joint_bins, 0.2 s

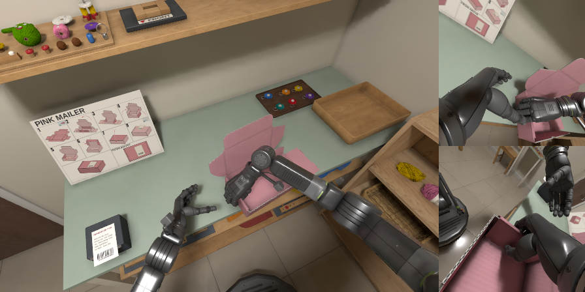R joints 49 11 -50 67 77 -82 -70, 465 1 851, 0 1 -100, -30 95 1, 17, tips 15 28 123, 21 60 124, 4 60 124, -13 62 121, -28 59 109. L joints 11 46 -31 116 32 -32 103, 470 132 956, 29 -90 -33, -90 -38 22, 96, tips 15 10 123, 21 -104 124, 4 -104 125, -13 -105 122, -28 -103 103. Torso joints 354. Base. Camera 169 130 1640, 58 -13 -80, -28 -96 -4

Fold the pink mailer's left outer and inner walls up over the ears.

128 128 128 127 128 129 127 2 128 131 127 128 127 128 127 127 128 128 128 128 128 127 128 128 128 128 128 128 128 128 255 128 128 128 128 128 128 128 128 128 128 128 128 128 128 128 128 128 128 128
